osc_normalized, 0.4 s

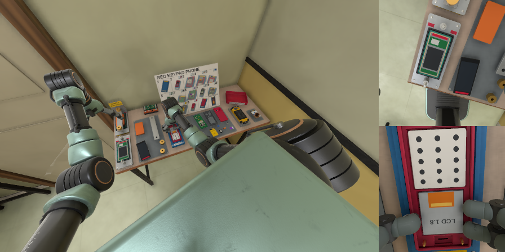R 551 -217 23, 1 2 -100, 26 97 2, 38, tips 0 -28 129, 12 27 131, -12 27 131. L 626 89 245, 0 0 -100, 0 -100 0, 126, tips 0 75 145, 12 -74 147, -12 -74 147. Base. Head -35 55. Camera 114 -41 735, 46 -32 -82, -57 -82 0

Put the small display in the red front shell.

[0.002, 0.004, 0.070, 0.000, 0.000, 0.000, 0.36, 0.000, -0.007, 0.003, 0.000, 0.000, 0.000, 0.000, 0.000, 0.000, 0.000, 0.000, 0.000, 0.000, 0.000, 0.000, -1.00, 0.000, 0.000, 0.000, 0.000, 0.000, 0.000, 0.000, 0.000, 0.000, 0.000, 0.000, 0.000, 0.000, 0.000]
